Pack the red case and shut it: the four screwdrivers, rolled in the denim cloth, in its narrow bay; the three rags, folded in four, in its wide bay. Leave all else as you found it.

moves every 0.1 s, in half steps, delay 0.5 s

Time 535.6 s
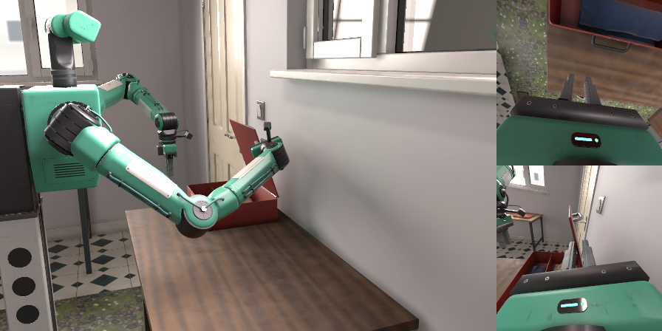C514 R509578656477497597592467521013e462606538 L419615686500600500532500405022e363528754

R441534477507494467500
R443538478509496468500
R444542479509498468500
R447548479510500467500e455532475
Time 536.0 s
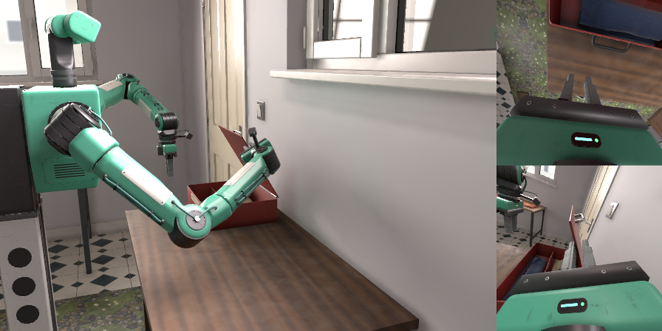C514 R498581652473498596583448522014e457612532 L418615686500600500532500405022e363528754

R451550480510500469500e456530478
R455552483510500472500e453530484
R460550485510498472500e455528491
R468544489511498475500e461522493
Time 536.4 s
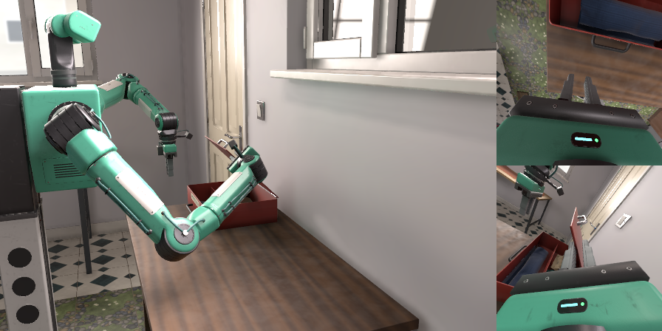C514 R485589648469500595566428522014e449619526 L419615686500600500532500405022e363528754

R474538491508500481500e467518496
R485522493505500488500
hold
hold
